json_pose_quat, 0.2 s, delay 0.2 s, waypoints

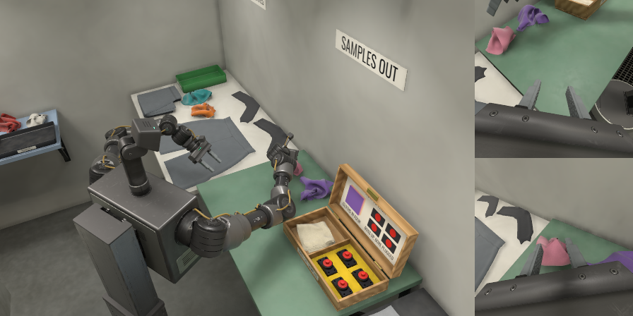R 831 -75 134, 80 19 -57, 23 -97 -1, 44. L 574 179 130, 19 -70 -69, -97 -3 -24, 50. Base. Camera -523 -954 1376, 59 53 -61, 61 -79 -9
{"right": {"position": [0.831, -0.075, 0.134], "rotation": [0.057, -0.881, -0.102, -0.459], "gripper": 0.044}, "left": {"position": [0.574, 0.179, 0.130], "rotation": [0.187, 0.625, -0.673, 0.350], "gripper": 0.050}, "base": [0.000, 0.000, 0.000]}

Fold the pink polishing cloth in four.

{"right": {"position": [0.831, -0.075, 0.119], "rotation": [0.055, -0.881, -0.100, -0.459], "gripper": 0.043}, "left": {"position": [0.573, 0.179, 0.129], "rotation": [0.186, 0.627, -0.673, 0.346]}}
